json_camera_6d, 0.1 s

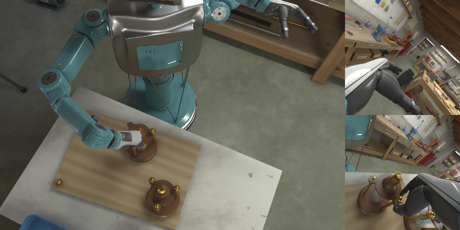R -146 113 1340, 0 41 91, 98 -19 9, 17, tips 15 24 124, 15 69 126, 7 43 72. L 405 -265 1153, 37 90 -24, -89 27 -38, 96, tips 15 12 123, 21 -106 124, 4 -106 125. Camera 1437, 0 -42 -91
{"right": {"position": [-0.146, 0.113, 1.340], "rotation": [-0.215, -0.890, 0.403, 0.977, -0.194, 0.092], "gripper": 0.017, "thumb": [0.015, 0.024, 0.124], "index": [0.015, 0.069, 0.126], "middle": [0.007, 0.043, 0.072]}, "left": {"position": [0.405, -0.265, 1.153], "rotation": [0.273, -0.355, -0.894, -0.887, 0.267, -0.377], "gripper": 0.096, "thumb": [0.015, 0.012, 0.123], "index": [0.021, -0.106, 0.124], "middle": [0.004, -0.106, 0.125]}}

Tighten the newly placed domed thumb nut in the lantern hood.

{"right": {"position": [-0.146, 0.112, 1.341], "rotation": [-0.553, -0.760, 0.342, 0.833, -0.502, 0.232], "gripper": 0.017, "thumb": [0.014, 0.024, 0.125], "index": [0.015, 0.069, 0.126], "middle": [0.007, 0.043, 0.074]}, "left": {"position": [0.405, -0.264, 1.153], "rotation": [0.273, -0.355, -0.894, -0.887, 0.267, -0.377], "gripper": 0.096, "thumb": [0.015, 0.012, 0.123], "index": [0.021, -0.106, 0.124], "middle": [0.004, -0.106, 0.125]}}
